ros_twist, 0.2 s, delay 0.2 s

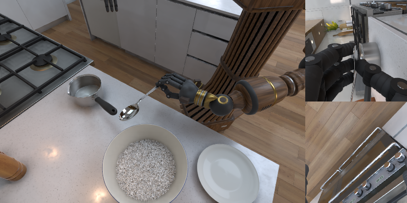R 699 -236 194, 0 0 -100, 0 100 0, 126, tips 0 -75 145, 23 74 147, 0 74 147, -23 74 147. L 543 338 111, 73 -68 -10, 5 20 -98, 0, tips 0 7 143, 23 -8 147, 0 -7 146, -23 -6 146. Camera 684 787 598, -14 -60 -79, -98 20 2

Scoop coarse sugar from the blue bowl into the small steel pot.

right_twist: {linear: {x: -0.001, y: -0.001, z: 0.000}, angular: {x: 0.00, y: 0.00, z: 0.00}}
right_gripper: {position: 0.126}
right_thumb: {thumb_x: 0.000, thumb_y: 0.000, thumb_z: 0.000}
right_index: {index_x: 0.000, index_y: 0.000, index_z: 0.000}
right_middle: {middle_x: 0.000, middle_y: 0.000, middle_z: 0.000}
right_ring: {ring_x: 0.000, ring_y: 0.000, ring_z: 0.000}
left_twist: {linear: {x: 0.012, y: 0.065, z: 0.076}, angular: {x: -0.40, y: -0.01, z: 0.31}}
left_gripper: {position: 0.000}
left_thumb: {thumb_x: 0.000, thumb_y: 0.007, thumb_z: 0.003}
left_index: {index_x: 0.000, index_y: 0.000, index_z: 0.000}
left_middle: {middle_x: 0.000, middle_y: 0.006, middle_z: 0.002}
left_ring: {ring_x: 0.000, ring_y: 0.000, ring_z: 0.000}
